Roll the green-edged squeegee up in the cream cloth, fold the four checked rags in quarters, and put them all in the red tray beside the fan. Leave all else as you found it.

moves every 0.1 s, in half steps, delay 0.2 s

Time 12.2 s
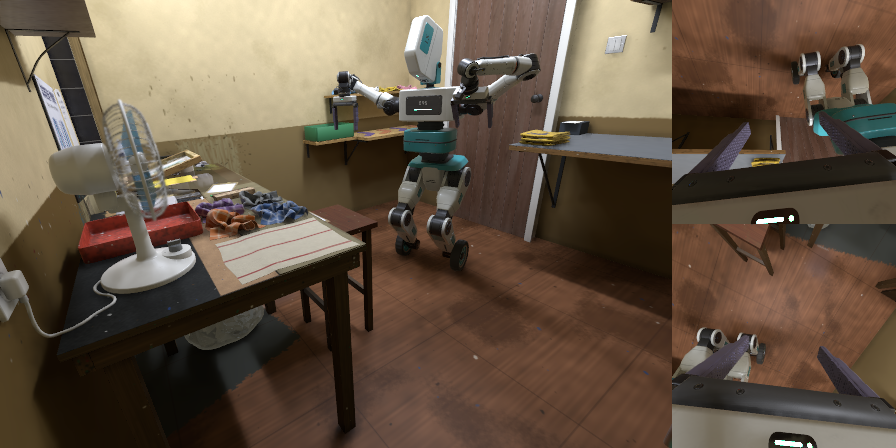C522 R509549718500600500422500563128e521487793 L648543620533585540422500563128e697488618

E518394
E515411
E509444
hold
hold
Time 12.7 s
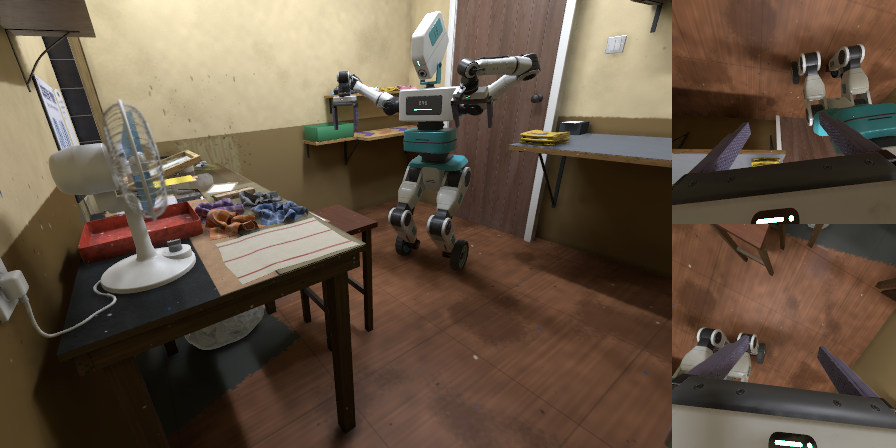C522 R509549718500600500422500563128e521487793 L648543620533585540422500563128e697488618

hold
hold
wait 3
B500500506
B500500517
B500500530
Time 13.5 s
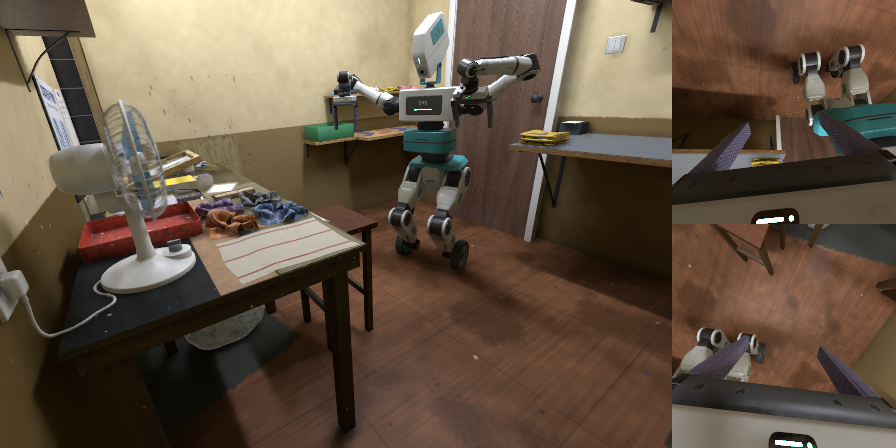C522 R509549718500600500422500563128e521487793 L648543620533585540422500563128e697488618

R501500499 L503500500 B500500541
R500500497 B500500550
B500500559
B500500566
B500500571
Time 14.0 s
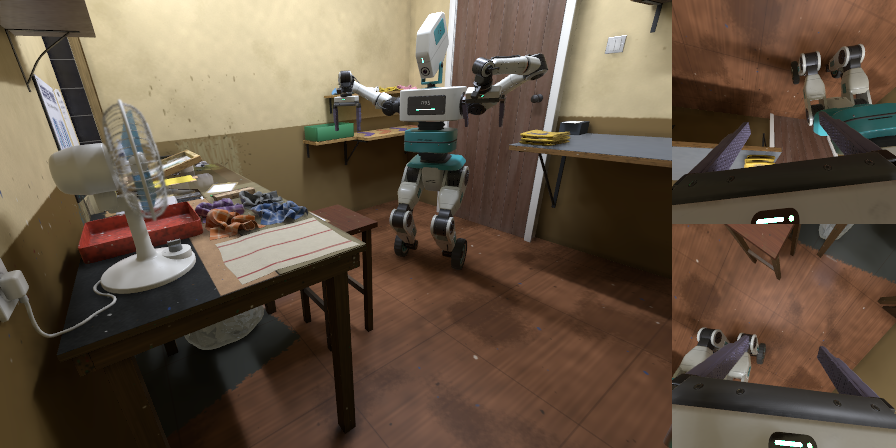C522 R511549703500600500415500553128e514487778 L662543623528585544415500553128e711488627

R502500499 B500500575
B500500577
B500500576
B500500573
B500500568
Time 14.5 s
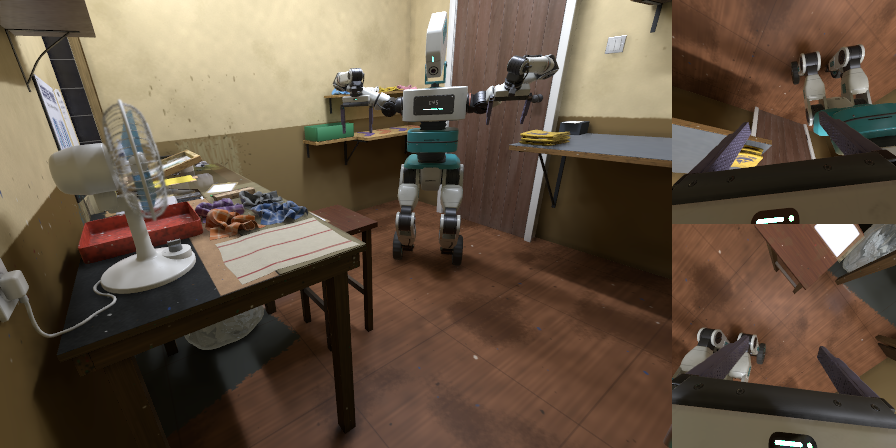C522 R524549670500600500404500528128e506486742 L691543634514585550404500528128e736488651

B500500562
B500500555
R498500500 L500500500 B500500545
B500500534
R498500502 B500500523
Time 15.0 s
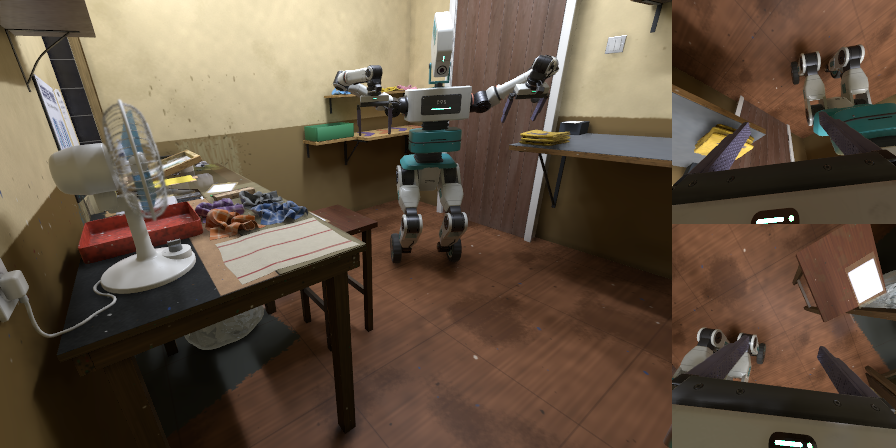C522 R543549644500600500400500503128e507486710 L713543651501585552400500503128e753488679

B500500511
R498500502 L498500498 B503500502
R498500500 B509500499
B516500500
B524500500
